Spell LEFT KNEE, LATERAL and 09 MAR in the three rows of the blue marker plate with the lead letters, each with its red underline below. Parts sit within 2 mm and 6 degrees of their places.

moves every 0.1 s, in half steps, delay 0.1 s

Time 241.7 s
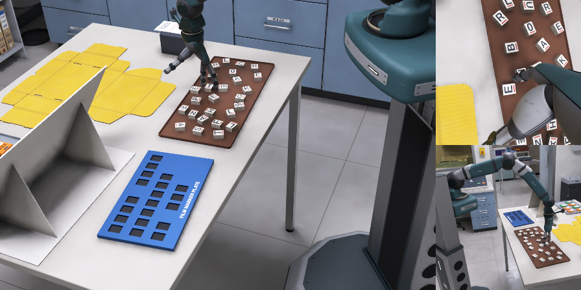C537 R464719622443580480575560527096t515488623i523620618m504653602e523595588

R522500466500432500500
R527500463500424500500
R532498468500422500500
R537498475500422500500
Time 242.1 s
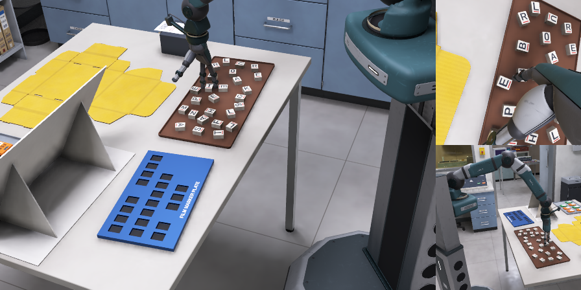C537 R469719614459580456555560558096t515488623i523620618m504653602e524591587

R539496480500428500500
R526480488500456500500
R514464496500482500500
R525466497500482500500
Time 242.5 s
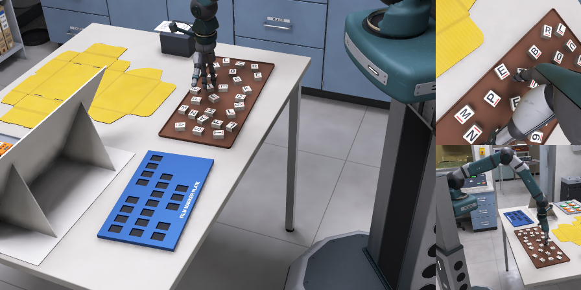C537 R477718609484580442521560577096t515488623i523620618m504653602e526587587

R549480497499468498500
R578492498499450498500
R595498497500438500500
R582504498500446500500
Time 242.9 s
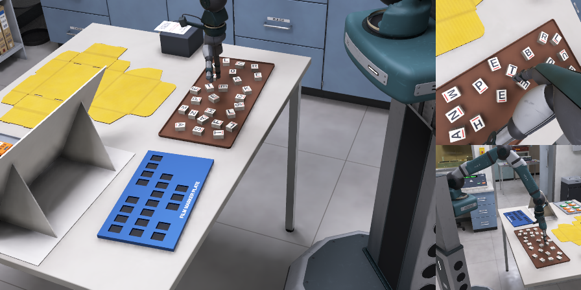C537 R488713609498580440502560580096t515488623i523620618m504653602e531579588

R555508499499464498500
R526508499499482498500
hold
hold
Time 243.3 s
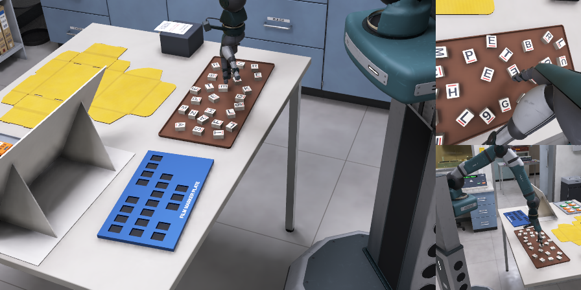C537 R501714609515580442480560577096t515488623i523620618m504653602e535576591

hold
R486506498
R473512494
R480524494
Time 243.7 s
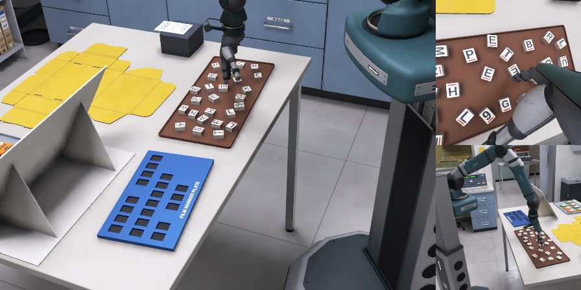C537 R500714608516580442479560577096t515488623i523620618m504653602e534577591

R495530498500498500500
R511520504500482500500
R521506508501464502500
R532500516501440502500
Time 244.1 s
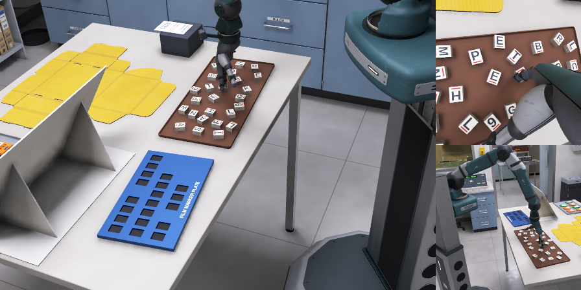C537 R498719608517580442478561576096t515488623i523620618m504653602e531582591

R540500526500418500500
R540500535500410500500
R536500541500408500500
R527500545500408500500
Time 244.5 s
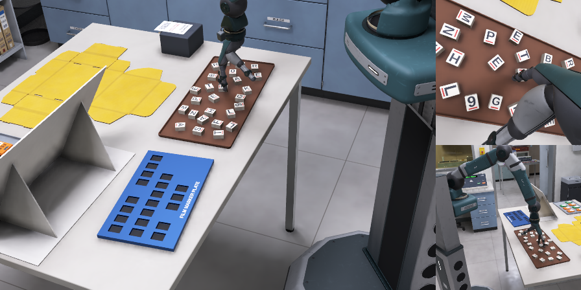C537 R508719614546580462439560551096t515488623i523620618m504653602e534582594

R520500550500406500500
R511500552500406500500
R502500552500408500500
R493500552500408500500
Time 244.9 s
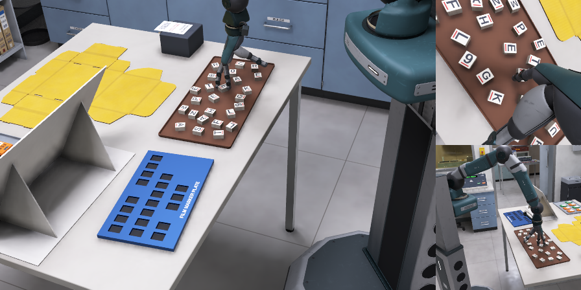C537 R513719626560580500420560500096t515488623i523620618m504653602e536584598

R483498549500408500500
R474500545500408500500
R467500539500408500500
R460500533500408500500
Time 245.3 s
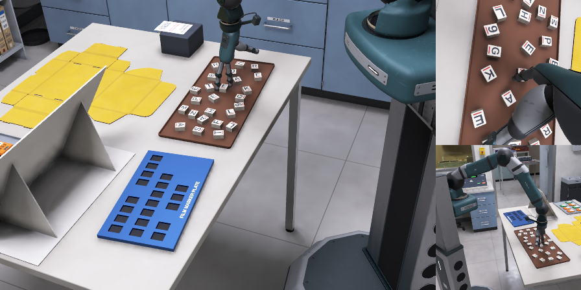C537 R509719638546580539439560449096t515488623i523620618m504653602e536588599

R459496525500414500500
R473480514500446500500
R490464502500478500500
R494466483501484502500
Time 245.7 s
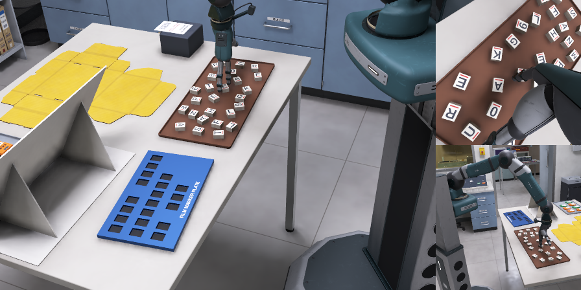C537 R500719645519580557475560424096t515488623i523620618m504653602e534590599

R493480459500472500500
R486488436500456500500
R485492419500444500500
R488498411500438500500
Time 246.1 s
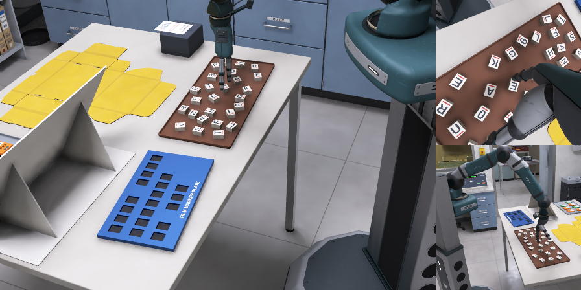C537 R498712637505580560494560420096t515488623i523620618m504653602e533582594

R490504415500440500500
R493508435500454500500
R495510456499470498500
R498508477499484498500
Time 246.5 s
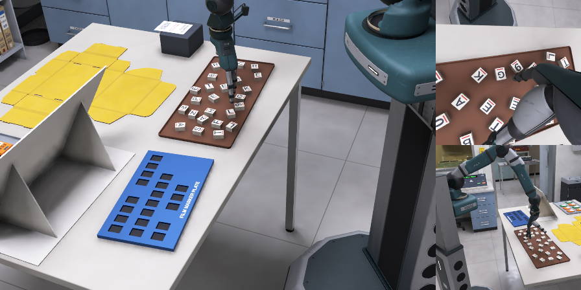C537 R494713619479580557527561425096t515488623i523620618m504653602e530577585

hold
hold
hold
R514504507
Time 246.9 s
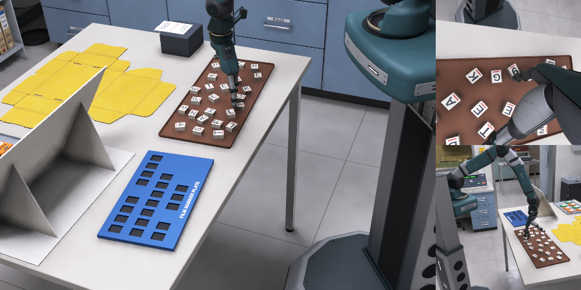C537 R494714616476580555533560427096t515488623i523620618m504653602e529577584

R525512511
R519524509
R508530503500504500500
R508522503500516500500
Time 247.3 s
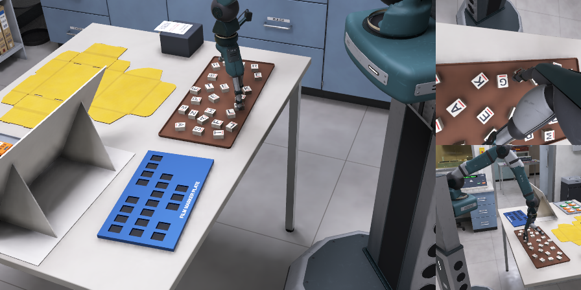C537 R497718618476580555532560427096t515488623i523620618m504653602e529578586

R520508504500534500500
R536500506500560500500
R548498505500580500500
R552498498500588500500
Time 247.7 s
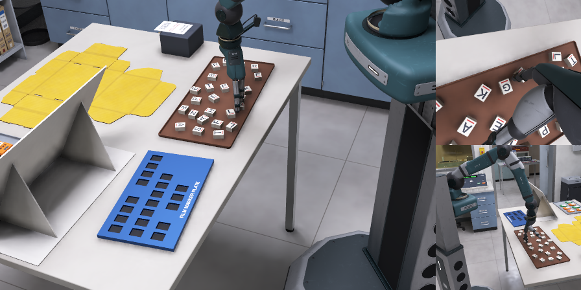C537 R504719619496580560506560420096t515488623i523620618m504653602e530580588

R553500491500588500500
R552500483500588500500
R546500475500588500500
R540500467500588500500
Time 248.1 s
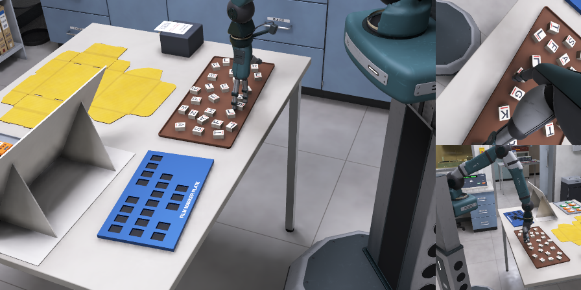C537 R517719616534580550455560434096t515488623i523620618m504653602e533578590

R533500461500588500500
R523500454500590500500
R517496455500584500500
R509480472500552500500
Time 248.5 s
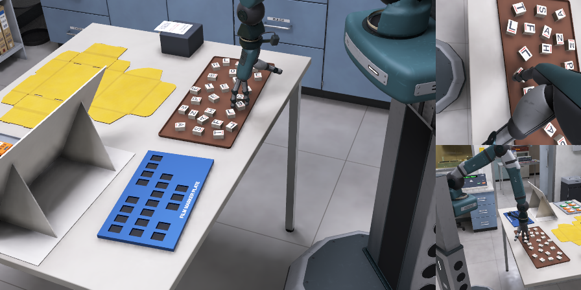C537 R524719606557580518424560476096t515488623i523620618m504653602e535576590

R501464487499520498500
R484468483499514498500
R466480469500526500500
R445488450500542500500
